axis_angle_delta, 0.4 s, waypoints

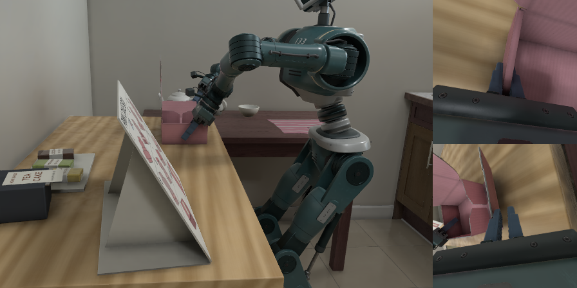R 451 -311 69, 58 46 -67, 0 -82 -57, 12. L 495 44 31, 59 2 -81, 3 -100 0, 9. Base. Camera 552 1415 405, -12 -95 -28, -99 11 3

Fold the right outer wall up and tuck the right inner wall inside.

right position: 3.4 4.6 4.6; rotation: 0.61 0.76 -0.20 0.5; gripper: 4.5
left position: -0.2 -0.2 -0.9; rotation: -0.15 -0.05 -0.99 1.4; gripper: 0.0
base: 0.0 0.0 0.0
